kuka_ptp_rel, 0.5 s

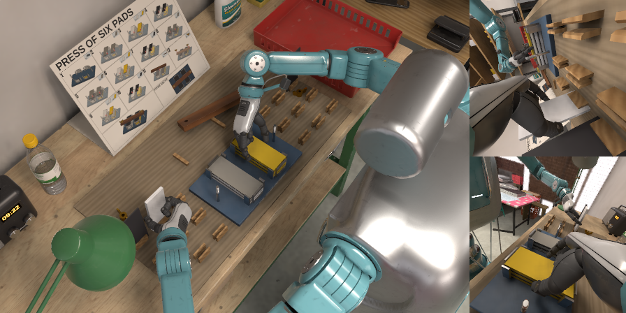R joints 67 24 -63 77 104 -84 -35, 434 -56 967, -43 2 -90, 2 100 1, 39, tips 15 10 124, 15 84 126, 6 44 73. L joints 27 70 -42 120 64 -16 -71, 505 245 983, 88 -2 -48, 1 100 -1, 33, tips 15 -13 124, 15 -79 126, 7 -44 67. Torso joints 338. Base. Camera -11 597 2107, 35 -43 -83, -79 -62 0

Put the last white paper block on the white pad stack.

R: PTP_REL {A1 4.67, A2 2.00, A3 0.48, A4 2.36, A5 3.44, A6 -2.80, A7 2.83}
R: GRIP(38.7)
R: SET_index({index_x 0.0, index_y -1.2, index_z 0.0})
L: PTP_REL {A1 5.58, A2 -1.06, A3 3.16, A4 4.31, A5 0.00, A6 -11.63, A7 7.22}
L: GRIP(18.2)
L: SET_middle({middle_x 0.0, middle_y 0.0, middle_z -2.4})
